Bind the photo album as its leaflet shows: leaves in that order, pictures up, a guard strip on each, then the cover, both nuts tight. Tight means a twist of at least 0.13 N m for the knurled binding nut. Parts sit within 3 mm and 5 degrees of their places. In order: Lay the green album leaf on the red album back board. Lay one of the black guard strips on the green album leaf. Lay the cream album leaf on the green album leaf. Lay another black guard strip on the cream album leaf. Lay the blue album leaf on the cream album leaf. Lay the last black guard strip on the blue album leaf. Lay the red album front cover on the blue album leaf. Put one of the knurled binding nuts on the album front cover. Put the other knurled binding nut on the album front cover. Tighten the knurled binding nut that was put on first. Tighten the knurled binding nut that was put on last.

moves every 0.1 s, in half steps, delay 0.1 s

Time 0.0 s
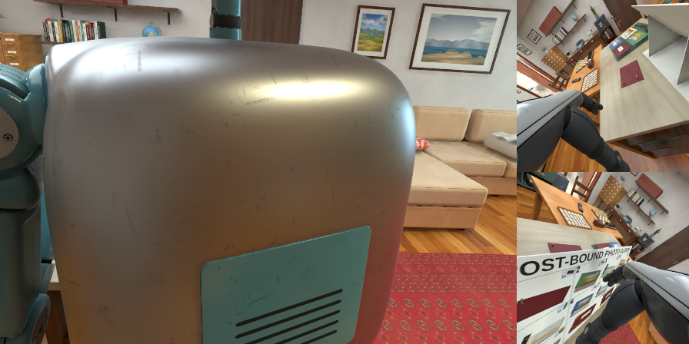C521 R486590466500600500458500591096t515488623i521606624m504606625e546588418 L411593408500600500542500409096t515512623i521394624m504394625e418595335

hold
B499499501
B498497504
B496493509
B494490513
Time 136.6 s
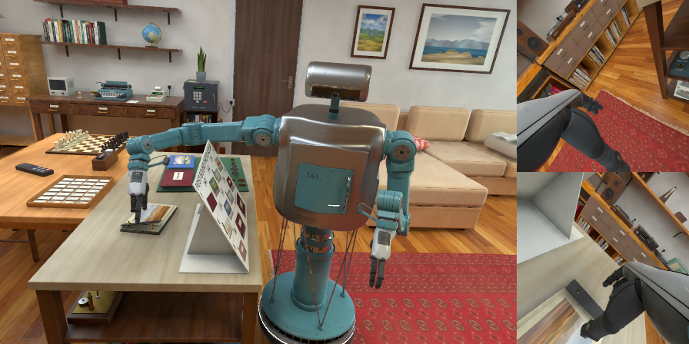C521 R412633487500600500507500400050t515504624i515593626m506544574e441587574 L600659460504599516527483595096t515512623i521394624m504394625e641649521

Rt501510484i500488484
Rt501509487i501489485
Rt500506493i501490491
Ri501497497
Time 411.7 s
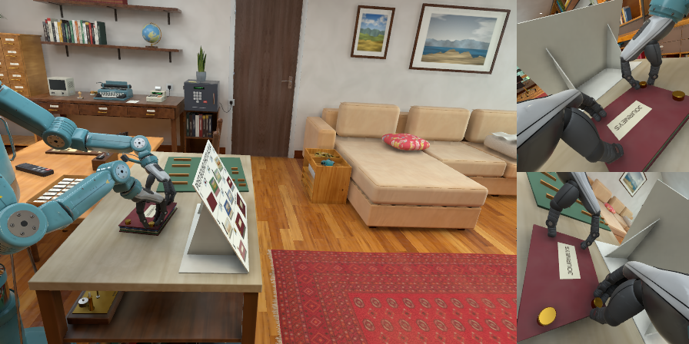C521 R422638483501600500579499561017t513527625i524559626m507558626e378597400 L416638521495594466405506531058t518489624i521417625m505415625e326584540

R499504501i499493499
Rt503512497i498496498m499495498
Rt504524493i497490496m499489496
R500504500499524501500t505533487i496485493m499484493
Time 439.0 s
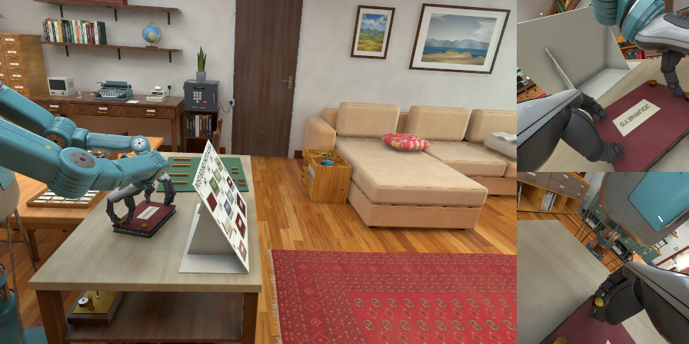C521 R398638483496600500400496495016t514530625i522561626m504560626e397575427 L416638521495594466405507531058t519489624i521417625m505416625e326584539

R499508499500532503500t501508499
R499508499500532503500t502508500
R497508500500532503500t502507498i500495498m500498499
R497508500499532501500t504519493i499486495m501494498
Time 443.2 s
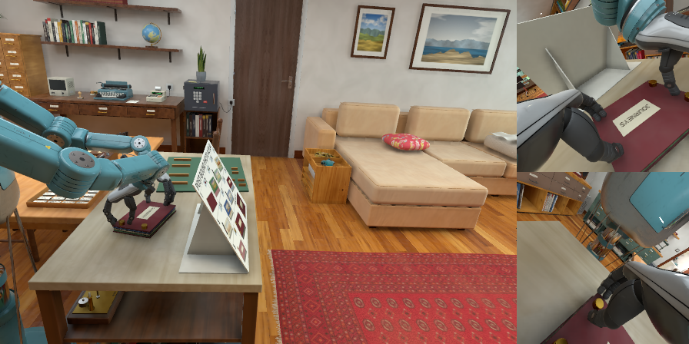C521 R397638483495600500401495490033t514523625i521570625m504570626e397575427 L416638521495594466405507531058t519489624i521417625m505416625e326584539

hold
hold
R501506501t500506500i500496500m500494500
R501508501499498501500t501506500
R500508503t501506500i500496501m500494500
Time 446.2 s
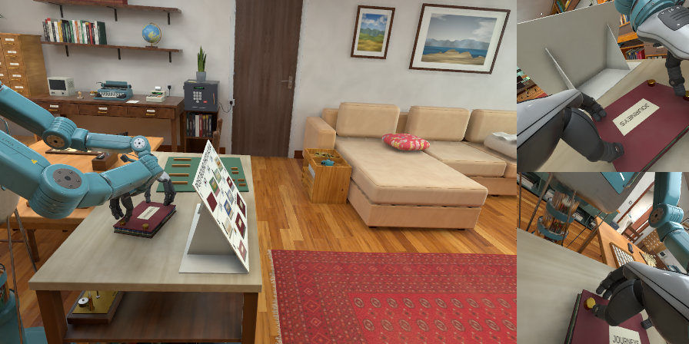C521 R398637486496600503414495551027t514528624i522570625m504571625e397580411 L416638521495594466405507531057t520488624i521417625m505416625e326584539

R499484501t500498500m500501500
R500488500500496500500t500504500
R501494499500490500500
R501498499499482501500
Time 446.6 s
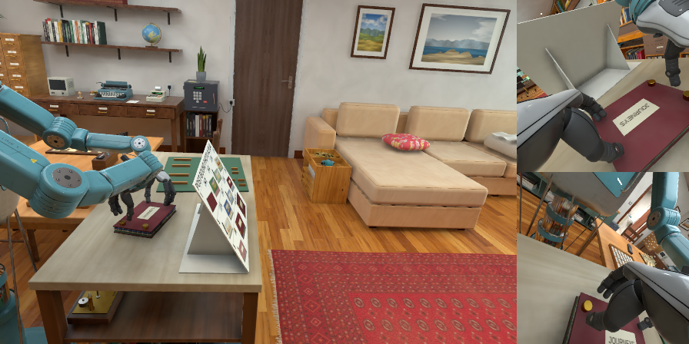C521 R398633485496600503413495550038t516519624i521572625m504572625e398579410 L416638521495594466405507531058t520489624i521417625m505416625e326584539

R500500497499472501500
R500502497500466500500
R500502497500464500500
R500500497500462500500
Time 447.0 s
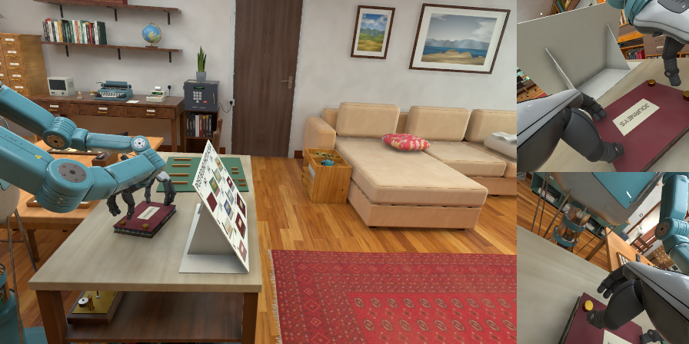C521 R398633485495600502406495534037t516521624i521572625m504572625e399578415 L416638521495594466405507531058t520489624i521417625m505416625e326584539

R500500497499460499500
R500502497499462499500
R499502496500464500500
R500500497500470500500
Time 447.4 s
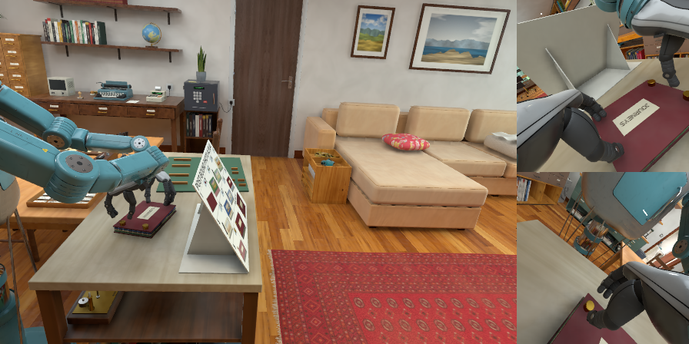C521 R397633484495600500400495503036t516521624i521572625m504572625e399575424 L416638521495594466405507531058t520489624i521417625m505416625e326584539

R501500499500478500500
R500502500499488501500
R500502500499494499500
R501502499499498499500
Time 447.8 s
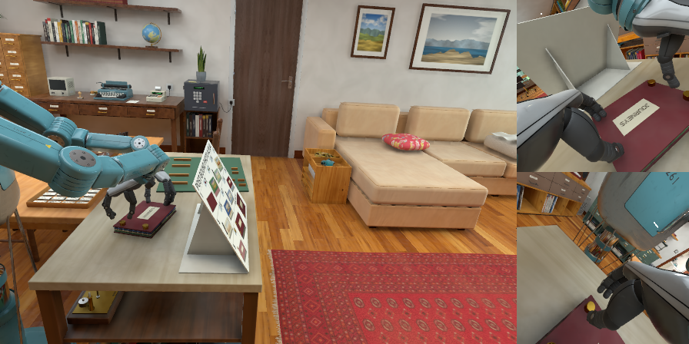C521 R397633483495600500401495490036t516521624i521572625m504572625e398574427 L416638521495594466405507531058t520489624i521417625m505416625e326584539

hold
R501500501
hold
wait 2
R501488501t499495500i500506500m500506500 L496496504i500499500m499500500
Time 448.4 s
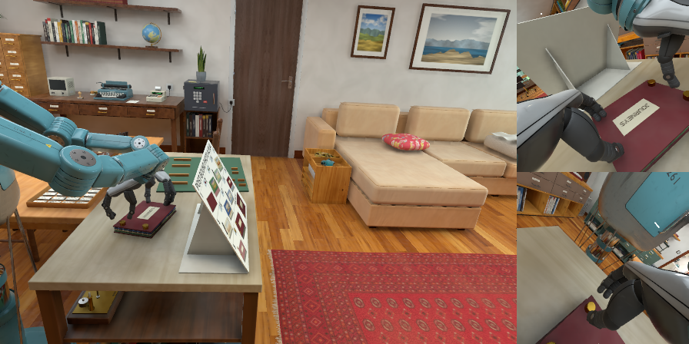C521 R397633483495600499401495489036t516521624i521572625m504572625e398574427 L416638521495594466405507531058t520489624i521417625m505416625e326584539

R500472500t499489500i500512500m500511500 L495476507t496504500i500497500m499498500
R496452490t500484500i500516500m500515500e517482477 L504450513t497506500i500495500m499496500
R491440478t500488500 L512430522t499506500i500495500m500495500
R486436470 L517418533m500497500
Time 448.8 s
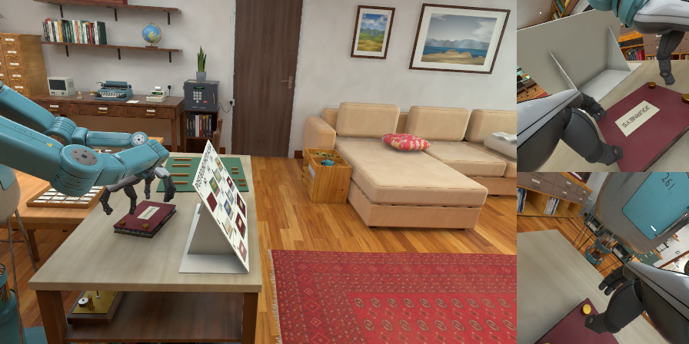C521 R397627483496600499401496489057t515511625i521583626m504583625e400572424 L416633523495594466405506531063t516492624i521414626m504414625e325584542

R484440468e518480457 L519416542
R488454475e517476465 L518432538
R492470483e514480479 L512454525
R495486491e506490489 L505478512
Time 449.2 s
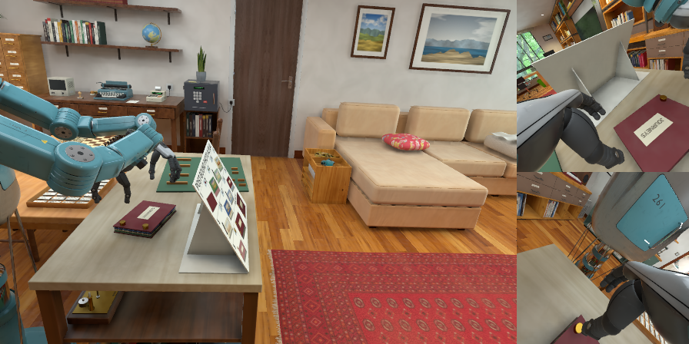C521 R394615477496600499401496489070t515504624i521589625m504589625e404568416 L419617530495594466405506531070t515496624i521411626m504411625e329576546

R497496497 L503490506
hold
hold
R500500500
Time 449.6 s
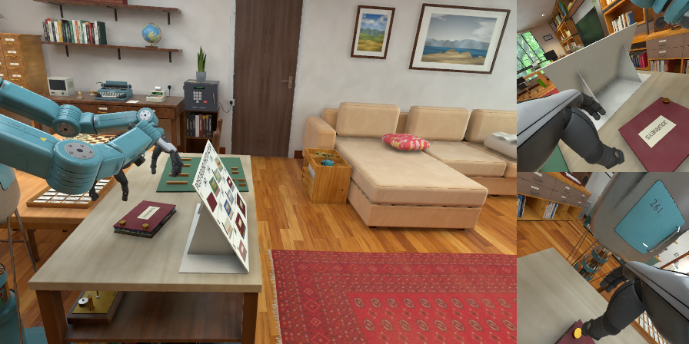C521 R394613475496600499401495489070t515504624i521589625m504589625e405567414 L420614532495594466405506531070t515496624i521411626m504411625e330574547

hold
hold
hold
hold
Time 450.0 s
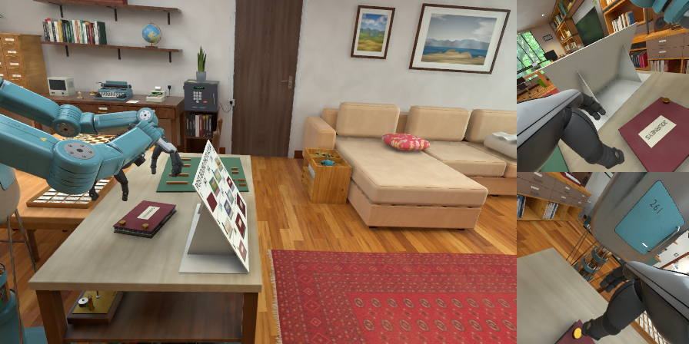C521 R394613475495600499401495489070t515504624i521589625m504589625e405567414 L420614532495594466405506531070t515496624i521411626m504411625e330574547

hold
hold
hold
hold
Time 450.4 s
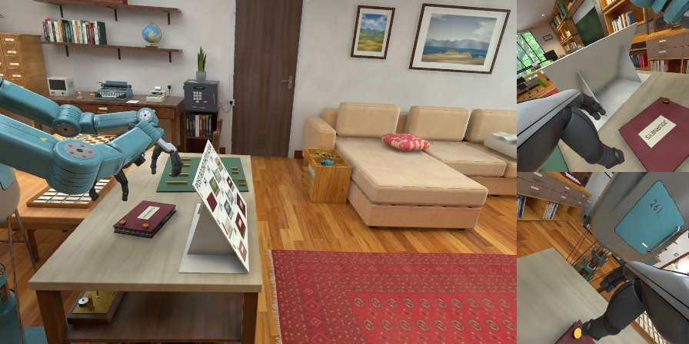C521 R394613475495600499401495489070t515504624i521589625m504589625e405567414 L420614532495594466405506531070t515496624i521411626m504411625e330574547

done
